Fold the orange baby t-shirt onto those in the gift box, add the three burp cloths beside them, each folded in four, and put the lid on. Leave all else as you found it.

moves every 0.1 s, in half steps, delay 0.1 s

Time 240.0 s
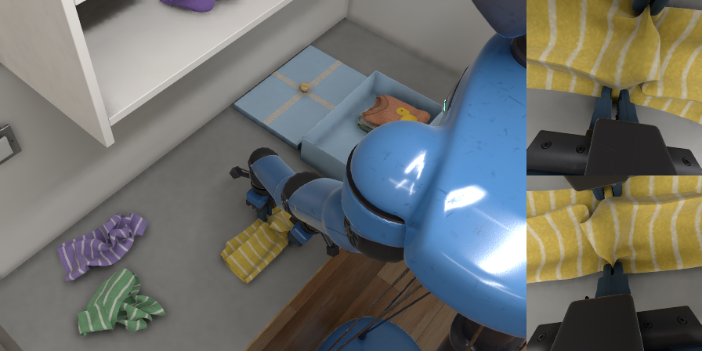C552 R525832453472593523564500577002e616750438 L505834472502600499436500424011e524727413

L502506498500500500494
L502504498500500500495
L502506498500500498495
L502506498498500498495
hold
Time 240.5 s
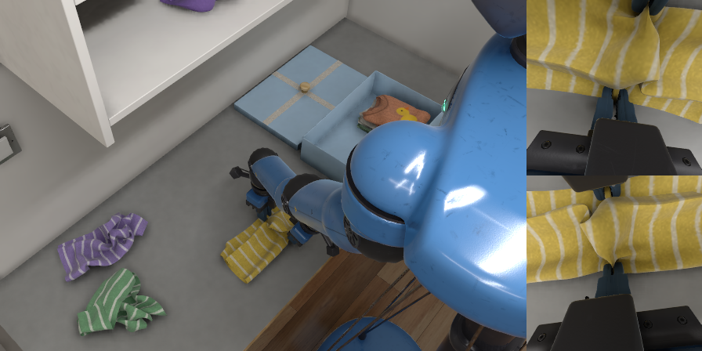C552 R525832453472593523564500577002e616750438 L505834472502600498435500424009e524726413

hold
R498500502 L500498498500498500500
R499496504 L499488496502498500500
R501488504 L499476496
R502480500502500500500 L499468496502500502500
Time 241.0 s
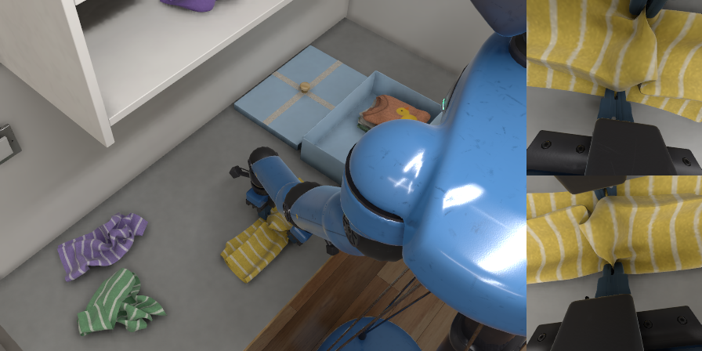C552 R525830453473594522564500577002e617750438 L505831472502600499436500423003e526732407

R502472498 L499462496
R502468500 L501460496500500502500
R502464502 L499458496
R500462500 L499458496
R500460500 L500462498500500500500
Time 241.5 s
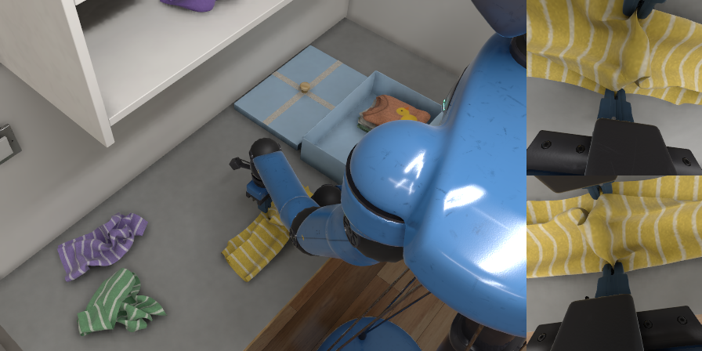C552 R525821453473593523564500577002e619750438 L505820470501600500436500423003e529738398

R502460498 L502466500
R502466498 L502474498
R502474498 L502480498
R502486500 L500488500
hold
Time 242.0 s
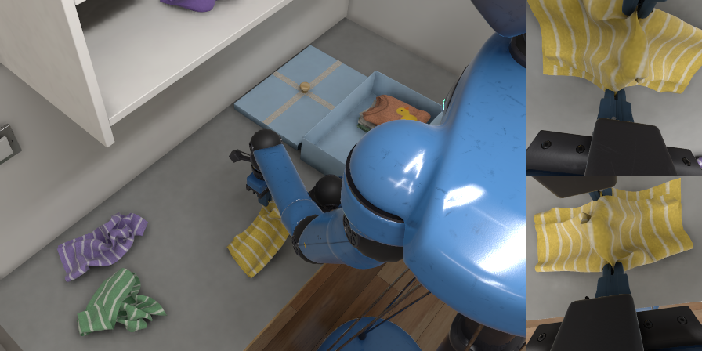C552 R525813453473593523564500577002e621750438 L505814470500600500436500423003e530739396

hold
hold
hold
R500486502500496500500 L500486498500496500500
R503472504500492500500 L498472498500492502500
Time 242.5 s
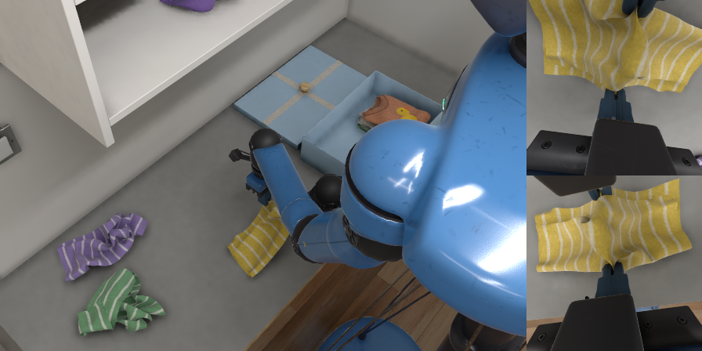C552 R525812453472593523563500578002e621750438 L505812470501600500437500422003e530739396

R505460507498488500500 L495460497500488502500
R506452509498484500500 L495452495500484500500
R506446511500480500500 L495446495500480500500
R506446513502478500500 L493446495500478500500
R507448515502474500500 L493448495500474502500
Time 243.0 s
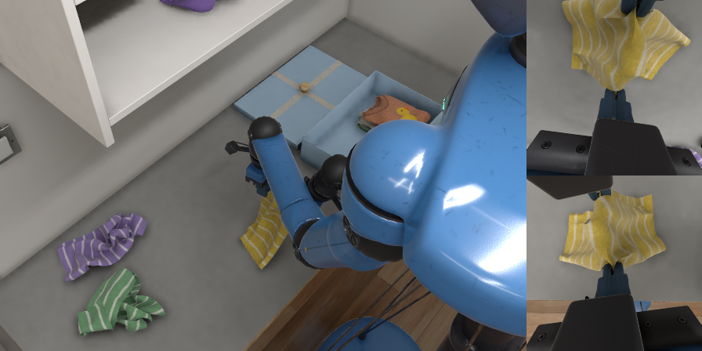C552 R527800456469593518552500586002e624750437 L504801469500600501448500414003e530741394

R505450517502472500500 L493450493502472502500
R504452520502470500500 L495452493503470504500
R504456522502470500500 L495456495503468504500
R502460524504470501500 L497462496505470503500
R503464526506470501500 L498464498505472503500
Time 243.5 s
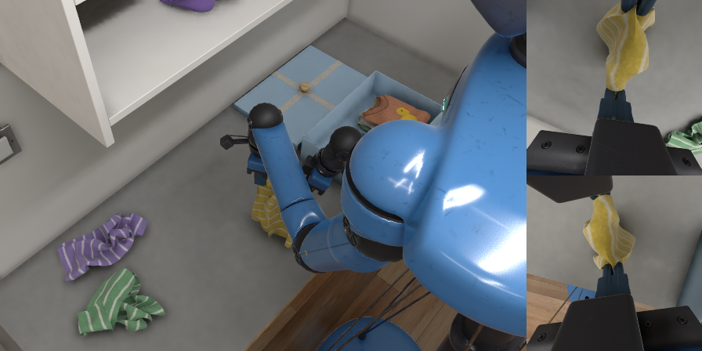C552 R528786462464593510523498597002e624750435 L502786468496600504477503403003e531742392

R505468526506470499500 L500468500505472503500
R505470526506472499500 L502470502505470503500
R503472528508472499500 L504472501505470503500
R503474528508470499500 L505472503507470503500
R501476530508470499500 L507476503507470503500
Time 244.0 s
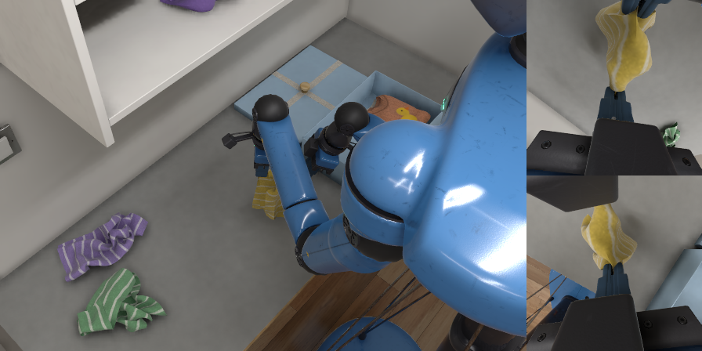C552 R529779468463593506498493600002e621750435 L503779468492599507502507400003e532742391

R501476530508472499500 L507476503507472503500
R501476530508472499500 L507476503509472502500
R503476530508472499500 L507478503509470502500
R504476532508472501500 L509478502507472503500
R502476534508472501500 L509476504507472503500
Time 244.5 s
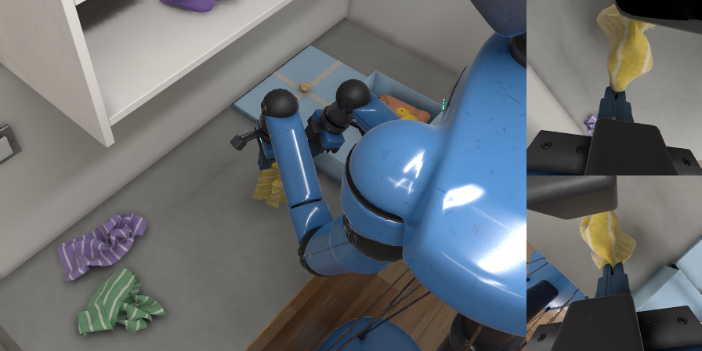C552 R530772478462592502468485594002e614750437 L505772469486598511532515406003e534742391

R500476535510474498500 L509476506509472502500
R502478534510474498500 L510476510511474502500
R500478535512474500500 L512476512511474502500
R501476536512474500500 L515476514511472502500
R501476536514472499500 L515478516513472502500
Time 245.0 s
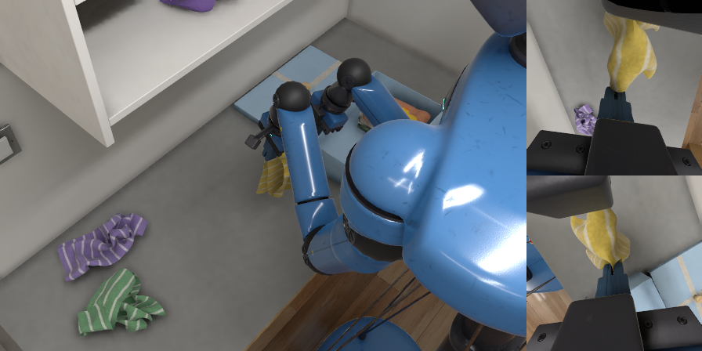C552 R530766486462592502448477582002e608750442 L507766471481597516552524418003e535742391

R499478539514474499500 L516478519513472502500
R499480537514476499500 L518478519511474502500
R498480533514478499500 L515480517511478502500
R500484524510482500500 L513486514509484502500
R499488518508488501500 L510490508506488501500
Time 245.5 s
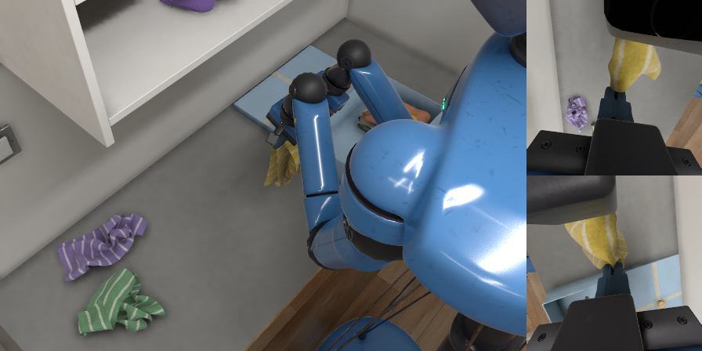C552 R530760496461592505431468564002e602749447 L512760476475594521569533436003e538741394

R500494510 L505494503504492499500
R500498502502498500500
R500500500
hold
hold
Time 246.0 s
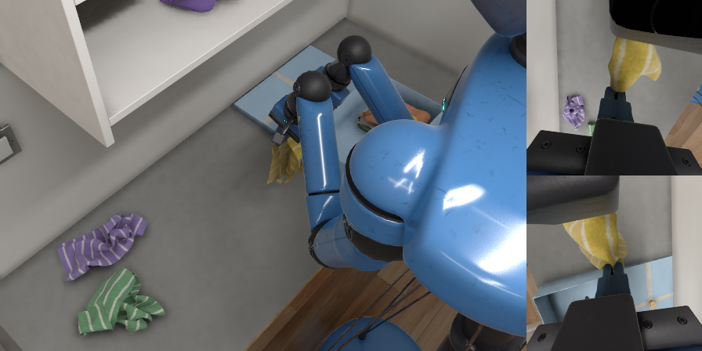C552 R530759498461592506428466560002e601749449 L513759477474594522572534440003e538741394

hold
B500497500
L502498500 B500490500
B500481500
L505500505 B500472500
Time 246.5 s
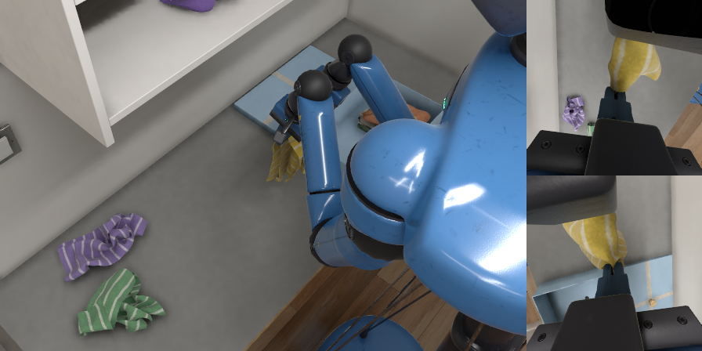C552 R531759500461592506428466560002e604749452 L515759479474594522572534440003e541741398

B500464500
B500458500
B500453500
B500450500
B500448501
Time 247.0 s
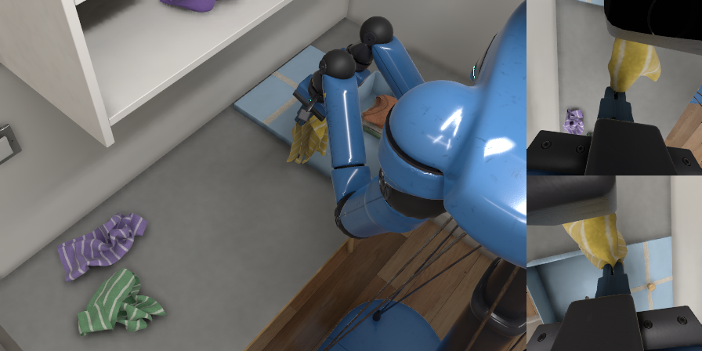C552 R546759518461592506428466560002e616749466 L529759497474594522572534440003e552741411

B500448501
B500449500
B500452499
B500456500
B500462500
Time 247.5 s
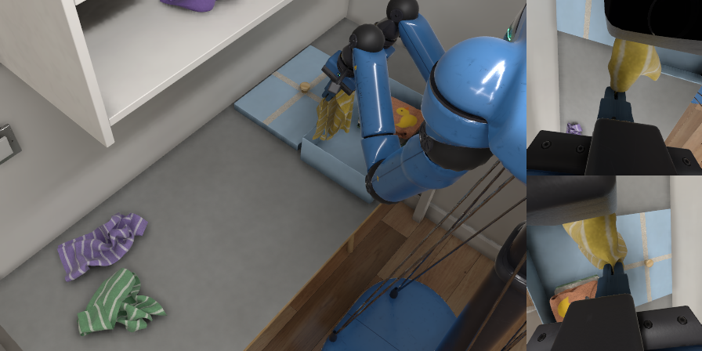C552 R565759541461592505428466560002e636749491 L548759520474594522572534440003e573741437

B500470500
B500478500
B500486500
hold
hold
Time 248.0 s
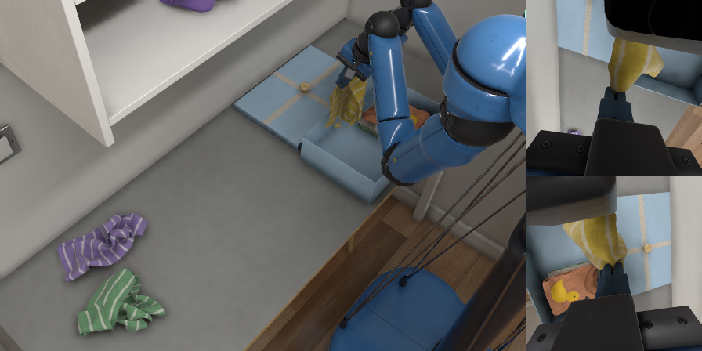C552 R572759549461592505428466560002e643749499 L555759528474594522572534440003e580741445

B500500500
hold
R504500499 L504500499
R511506496 L511506496
R518512487 L516510489
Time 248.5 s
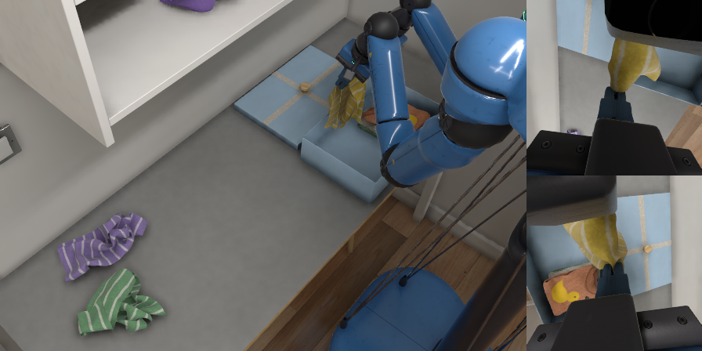C552 R572760548461592505428466560002e644749499 L555760527474594522572534440003e581742444

R521518480 L519516480
R520522478 L520524478
R515530483 L515532483
R510538490 L507538493
R504546499 L502546500
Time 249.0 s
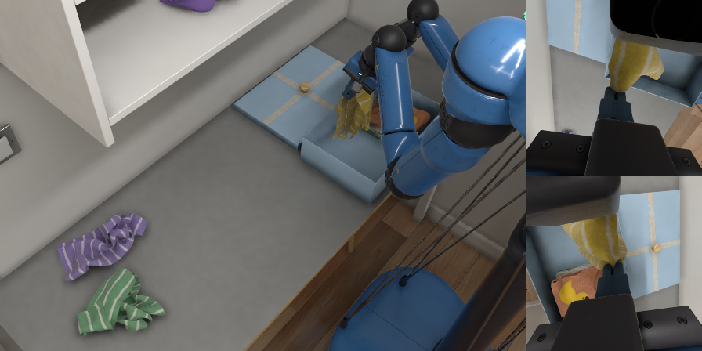C552 R577767543461592506428466560002e651750492 L559767523474594522572534440003e583744438

R499548504 L499548504
R491540508 L491540508
R484530513 L484530513
R471522522 L471522522
R465520529 L463520529
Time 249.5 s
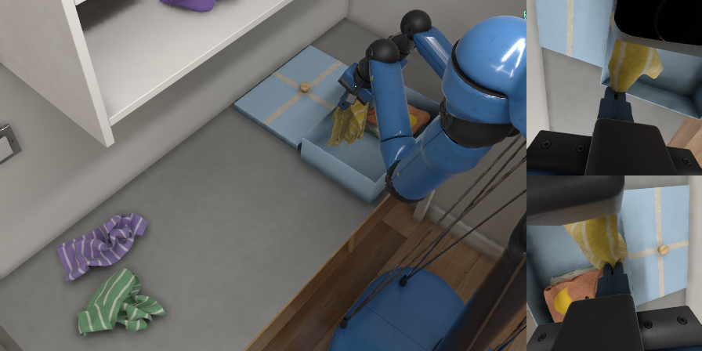C552 R573777547461592505428466560002e651750492 L556778526474594522572534440003e582744437

R463520531 L463520531
R465522531 L467520530
R470520526 L470520526
R475516521 L475516521
R483512515 L483512515
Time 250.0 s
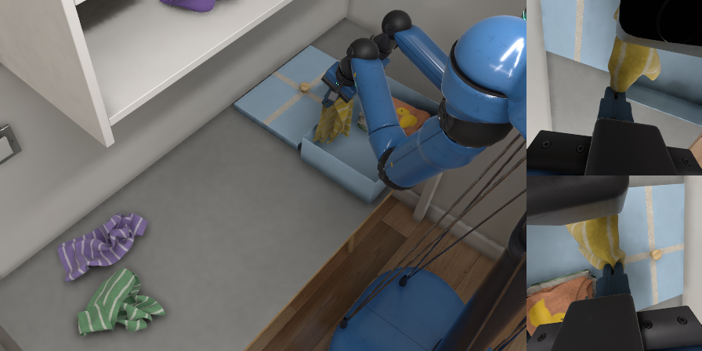C552 R564783554461592505428466560002e644749499 L547783534474594522572534440003e578741444

R488510510 L488510510
L492506503
R498500502
L500498500
hold
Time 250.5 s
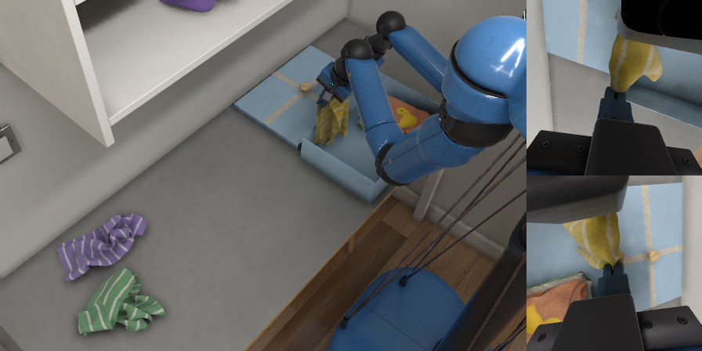C552 R562785556461592506428466560002e643749500 L545785535474594522572534440003e577741445

hold
R507506495 L508504497
R515510491 L515510491
R520512486 L522512486
R527512481 L527510481
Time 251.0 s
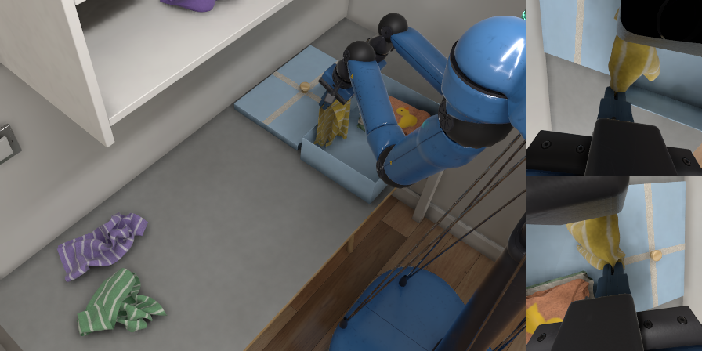C552 R565787554461592506428466560002e645749498 L548787534474594522572534440003e579742443

R532508474 L532506476500500498500
R535506469500500498500 L535506469
R535506469497500496500 L535508469498500498500
R535508469 L535510469497500496500
R535512471497500496500 L535512471497500496500
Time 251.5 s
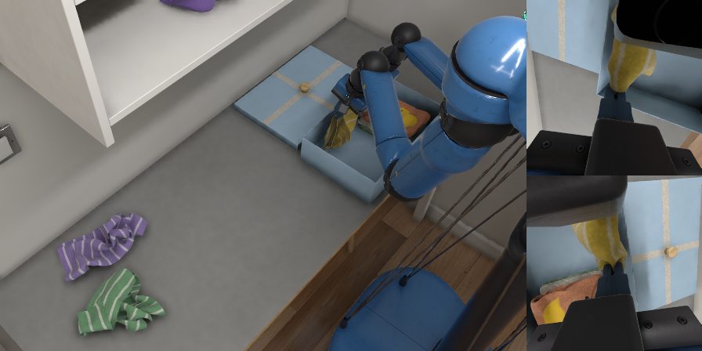C552 R574789547462593505428468561002e653750490 L557789526475595521573532439003e582745436

R535516471497500496500 L535516469497500496500
R535518471495500495500 L535518471497500496500
R533520471495500495500 L533518471495500495500
R531522472497500494500 L531522472495500495500
R532524474497500494500 L530524474495500495500
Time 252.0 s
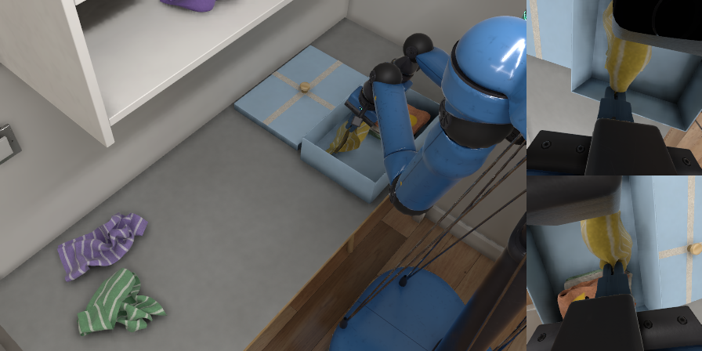C552 R583794540466594502427472562002e659750484 L566793519479596518574528438003e584747430

R530526474495498495500 L530528474495500493500
R528530475493498493500 L530530474495500493500
R528532477495500493500 L528532477495500493500
R529534478495500493500 L527532479495500493500
R527536479495500493500 L527534479495500493500
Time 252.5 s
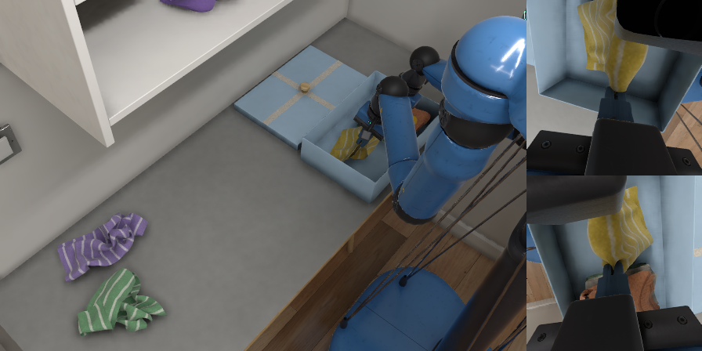C552 R592803532472596496425481563002e665749478 L574802512485598513575520437003e585748424

R523536480495500493500 L525536479495500493500
R521538480495500493500 L521538480495500493500
R521540482493500493500 L521540482495500493500
R519540484495500493500 L519540484495500493500
R517540485497500492500 L517540485495500493500
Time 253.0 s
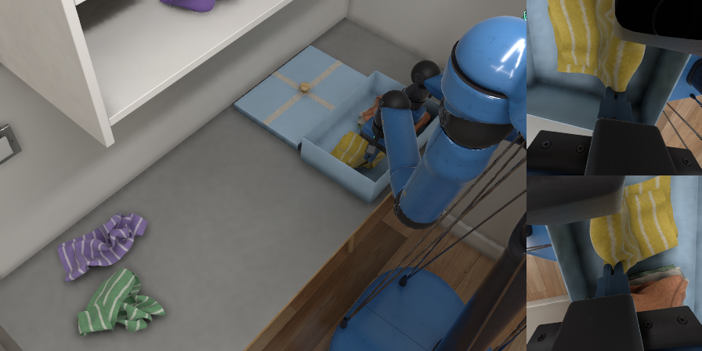C552 R598813527478597491424489564002e667749477 L580813506492599508576511436003e586749422

R517542485497500492500 L518540487495500493500
R516542487497500492500 L516542487495500493500
R511538492499500494500 L511540492495500495500
R506534497499500494500 L503536495497500496500
R502528500 L502528498
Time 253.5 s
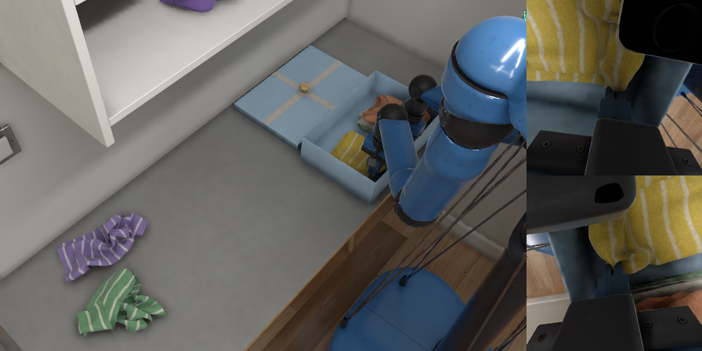C552 R601825524485598489423495564002e667749477 L584824504497600503577504436003e586748424

R500522500499500496500 L500520500498500498500
R500512500502500498500 L500510500
hold
hold
hold
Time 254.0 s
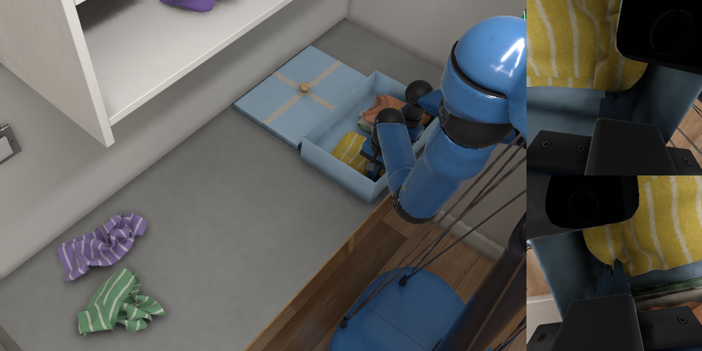C552 R601828524486598489423496564002e666749478 L584827504497600502577503436003e586748425

R502498498500500500522 L502500498502500500521
R504498497 L504502497
R503500495 L504500497
R504498497 L504498497
R504496497 L504496497
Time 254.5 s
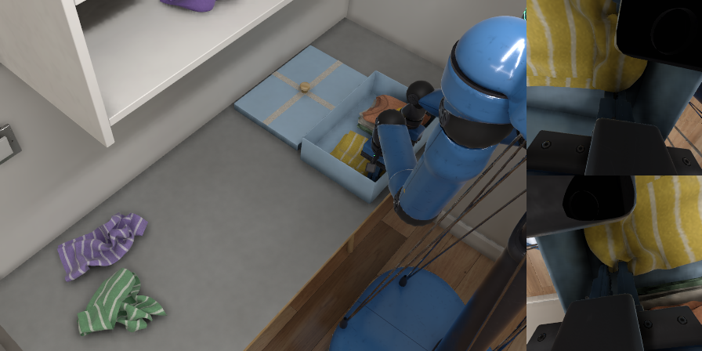C552 R602828524486598489423496564020e667749478 L584827503498600503577504436011e586748424

R502494498 L504496497
hold
hold
hold
R502484500498502500500 L498482500
R502468500 L498464500498500500500
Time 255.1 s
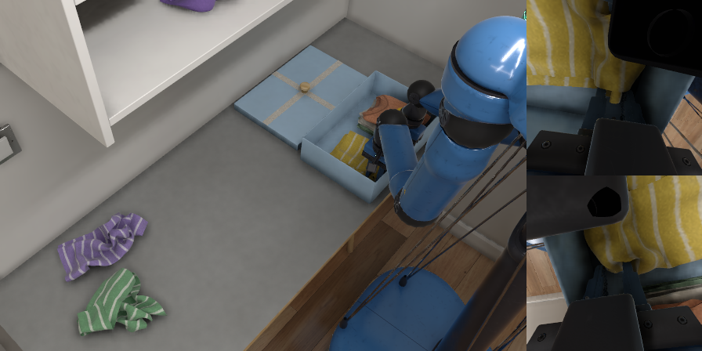C552 R602826523486598489423496564024e667749477 L585827503498600503577504436024e586749423

R500452502 L498450500
R496440503500500498500 L496440499
R493428505502500498500 L487428496500498502500
R489424508504500499500 L476422492500496502500
R488430510506500499500 L467430486500496502500
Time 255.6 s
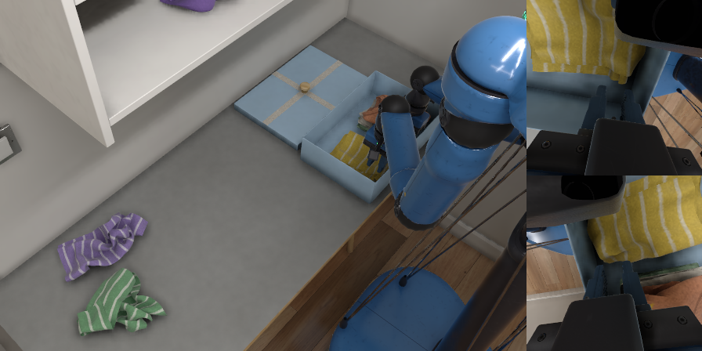C552 R601810524487599490424496565024e668749476 L583810502497600503577504437024e586749421

R486440513506500499500 L460442481502494502500
R486450513506500499500 L453450478502490502500
R488458514508500497500 L449456475503488504500
R488462514508500497500 L444464470503488504500
R489464516508500499500 L437466467503484504500
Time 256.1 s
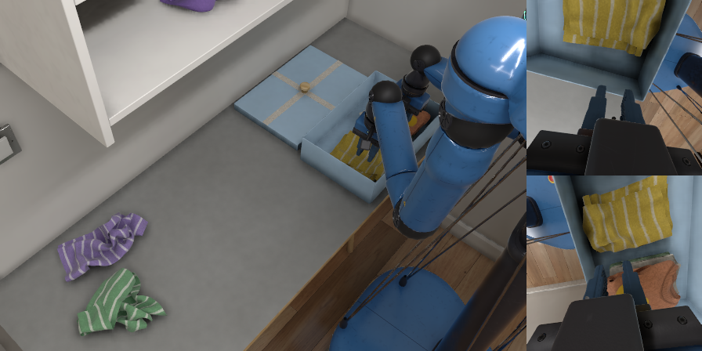C552 R598797527488599495424494565024e666749479 L572796497495600505581507442024e585750416

R491470516508500499500 L430470464503482504500
R489476518510502498500 L428474462505480503500
R491482516510502498500 L428482460505480503500
R492486514510500500500 L432488462505482503500
R492492514508500501500 L444492470503484504500
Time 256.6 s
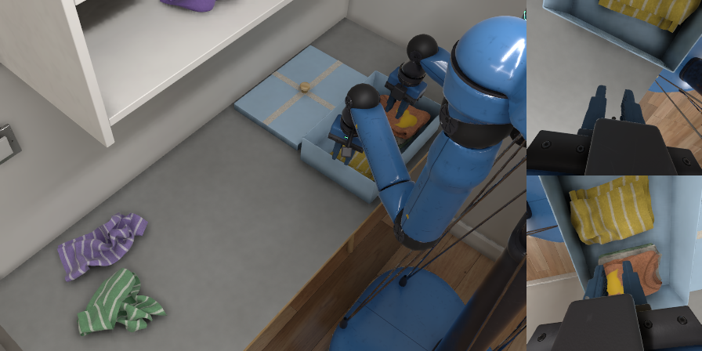C552 R595789532490599505424489564024e663750482 L551788486491599508590511459024e585750409

R496496511506500499500 L457496475503486504500
R499500506 L475500488
L493500497
hold
R500498500
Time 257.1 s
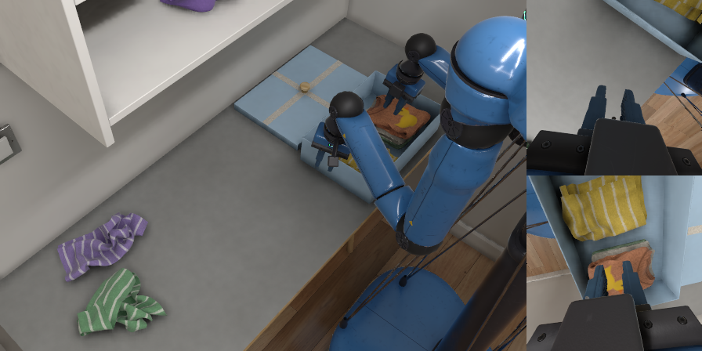C552 R594788534490599508424487564024e662750483 L544788482489599509593513466024e585750408

L500500500
B500505500
B500514500
B500524500
B500533500
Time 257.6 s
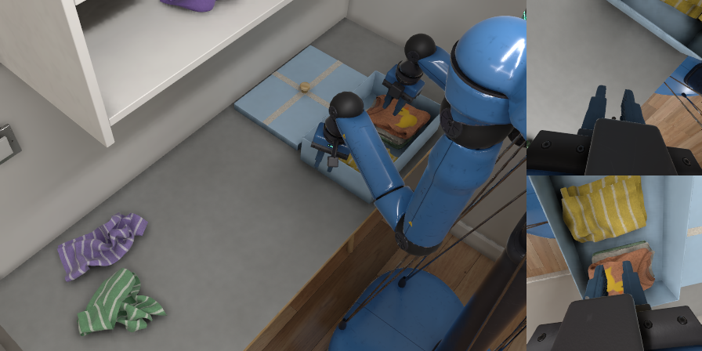C552 R593788532489599508424487564024e659750479 L542788480489599509593514466024e581750403

B500540500
B500547500
B500551500
B500554499
R500500500 B500554499
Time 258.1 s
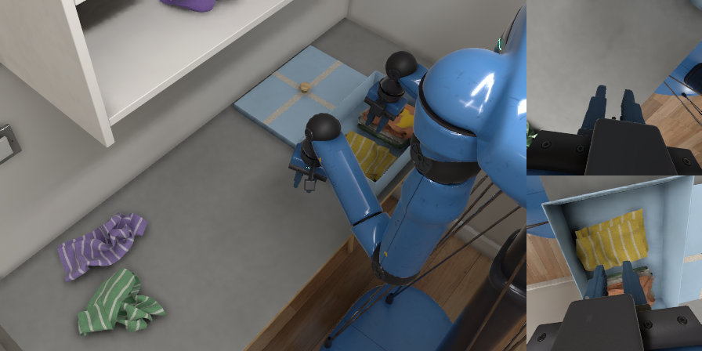C552 R578788514490599508424487564024e646750463 L527788462489599509593513466024e569750388

B500554500
B500552500
B500547500
B500541500
B500534500
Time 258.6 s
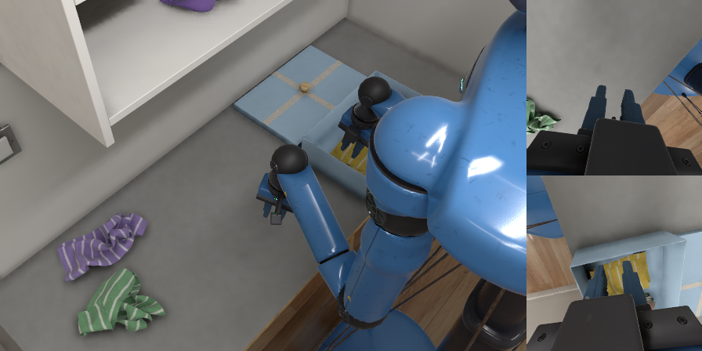C552 R559788492490599509424487564024e628750441 L509788440489599509593513466024e550750366

B500525500
B500516500
hold
hold
hold
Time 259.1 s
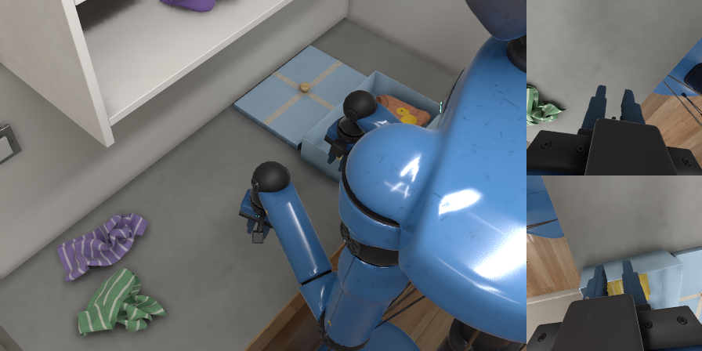C552 R552788483490599509424487564024e620750432 L501788430489599509593513466024e543750357

hold
hold
hold
R495498497498500502521 L488500488500494498526
R494500499494500503500 L478502482502486498500
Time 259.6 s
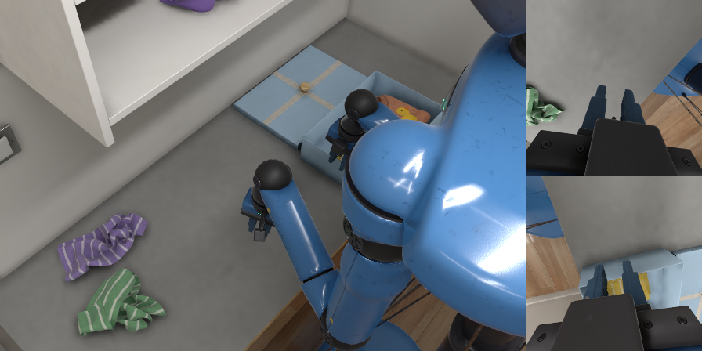C552 R552788483490599508424487564024e620750432 L501788431489599509593513466024e542750357

R492500499491500506500 L471502475502478498500
R492500499489500508500 L464504468501474496500
R487500498489498508500 L455506464501470496500
R485500497487498508500 L450510460501466496500
R483500495486500511500 L450512458499466494500
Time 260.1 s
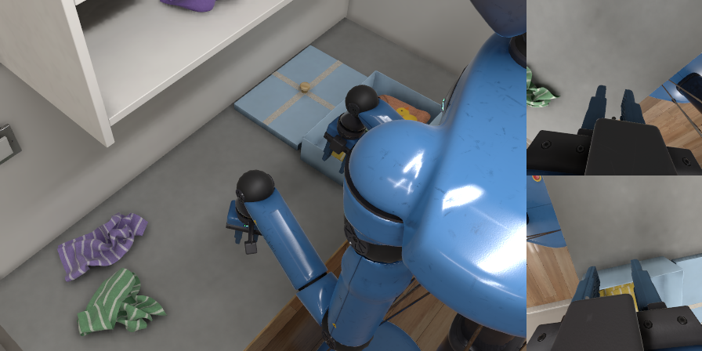C552 R549788483483599499425488565045e618750433 L491789422491599508599510490024e543750356

R483498497484500511500 L452512460499466494500
R484498499484500511500 L453514464499466496500
R484500499484500511500 L453514468500468498500
R482500499484500511500 L455516468500468498500
R482498499484498511500 L455518468499468496500
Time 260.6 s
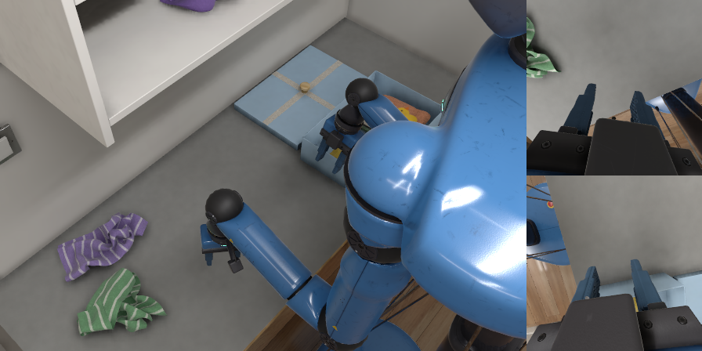C552 R544788482473595484426490566045e614750436 L478793412494600506598505522050e540750358

R481498497484498511500 L456518470499468496500
R481498497484500511500 L456518473500468498500
R481498497482500511500 L459520475500468498500
R481500497482498511500 L461522475500468498500
R480500500480498514500 L461524477500466498500
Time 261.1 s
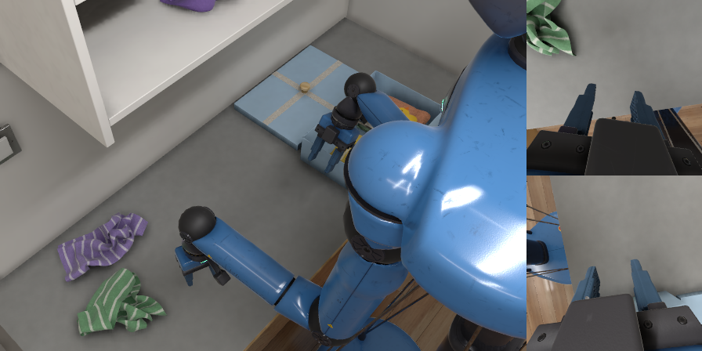C552 R540788482465589470426493567045e611750439 L467798405496600504588502547050e536750360

R480500500480498514500 L461528477497466496500
R478500500480498514500 L460532479497468496500
R478500500478498514500 L462534481500466498500
R477500498478498514500 L462536483500466498500
R478498500478496514500 L465536484498468498500
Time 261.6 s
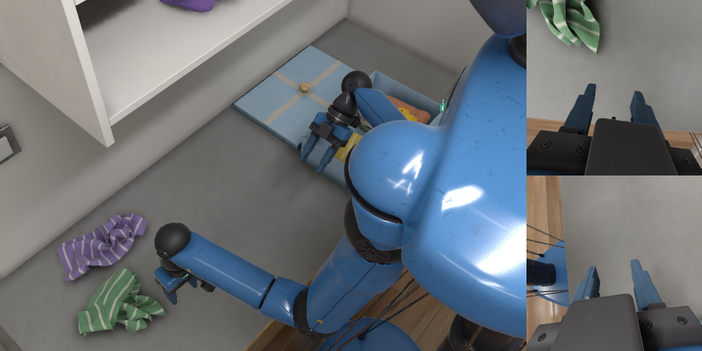C552 R534788482455576453425496566045e607750445 L456806399498600502568500573050e529749362

R480498500480496514500 L469534485498470498500
R482500501482498511500 L473532489498472498500
R484500501483498509500 L478528492500476498500
R488498500487498508500 L485520495500484498500
L493510497500492500500
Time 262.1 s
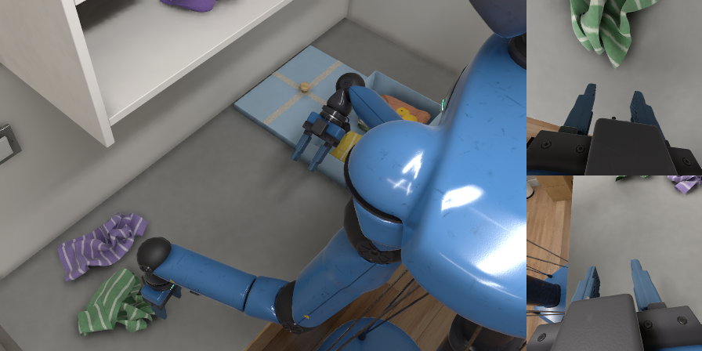C552 R528788482448559438423500564045e603749452 L448817395500600500544500590050e520747365

hold
hold
L500498500
hold
hold
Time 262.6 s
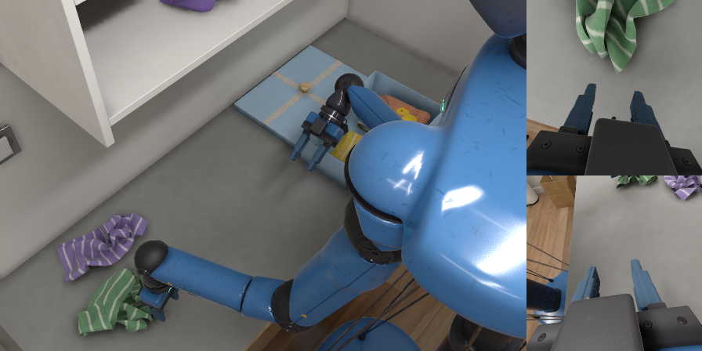C552 R528788482447558437423500564045e603749452 L447817395500600500542500591050e520747365

hold
L498500502
hold
hold
R500500500
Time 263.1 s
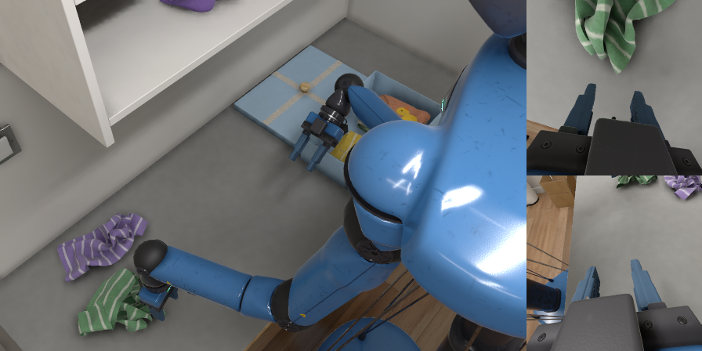C552 R528788482447558437423500564045e603749452 L447817395500600500542500591050e519746365

hold
L498502500500496500492
L494510503500492500500
L491518508500488500500
L490524510498484500500
L490530510498484500500
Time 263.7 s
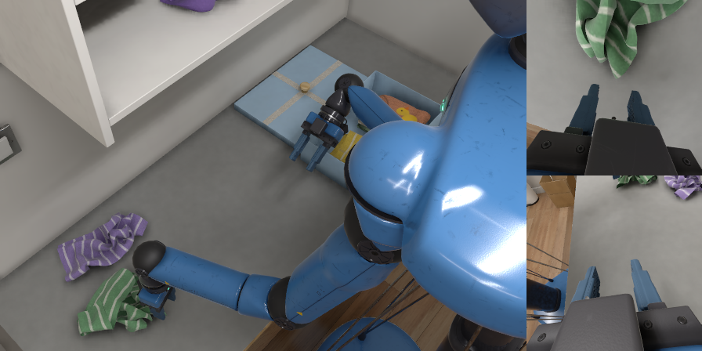C552 R527788482447558437423500564045e603749452 L445821397500600500534500594042e517745366

L491536508500488500500
L493538505500490500500
L496536503500492500500
L498530500
L500524500
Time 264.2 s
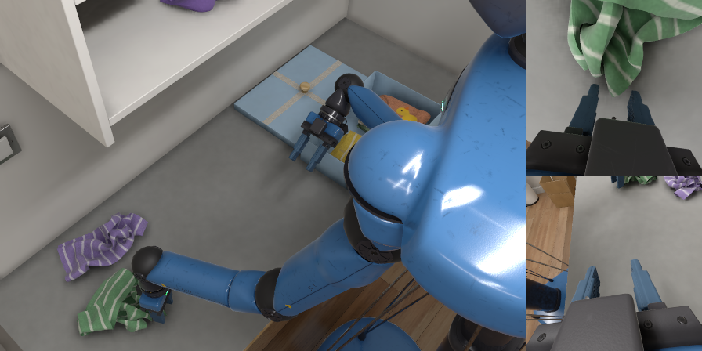C552 R527788482447558437423500564045e603749452 L443831398500600499526501597042e511743369

L500514500
L500504500500498500500
hold
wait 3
L502500500
L502500498
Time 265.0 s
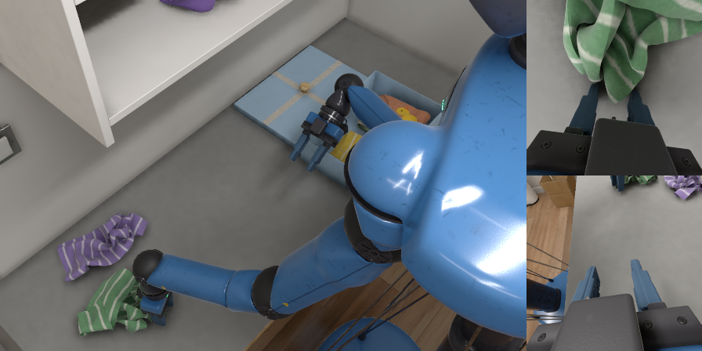C552 R527788482447558437423500564045e603749452 L443833398500600499525501597042e510743369

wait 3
L500500500500500500460
L500500500500500500460
L500498500500500500460
hold
hold
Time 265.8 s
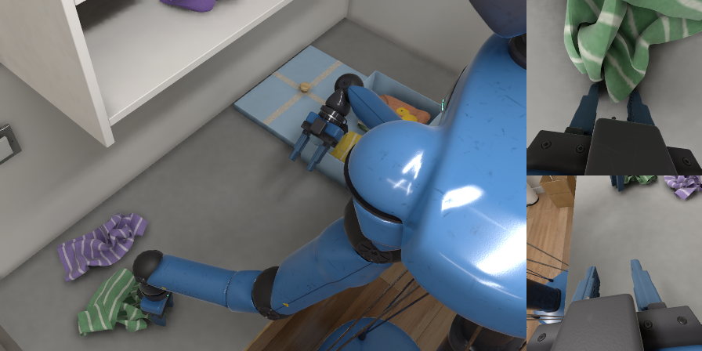C552 R527788482447558437423500564045e603749452 L443833398500600499525501597034e511743369

L500500500500500500473
hold
hold
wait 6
L500482502502504502500
L499462504502508502500
